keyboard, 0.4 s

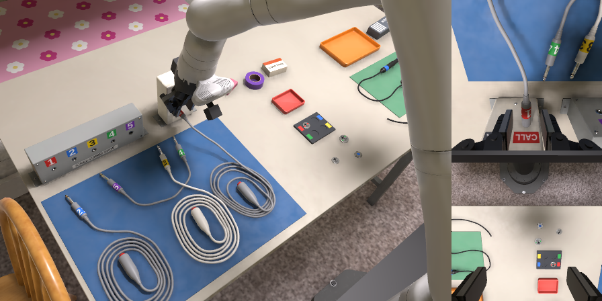R 460 518 618, 0 100 0, -79 0 -61, 85. L -24 677 626, -16 97 20, -80 0 -61, 32. Camera 776, 9 80 60, 99 -11 0

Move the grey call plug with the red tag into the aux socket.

L> a4 f22 w5
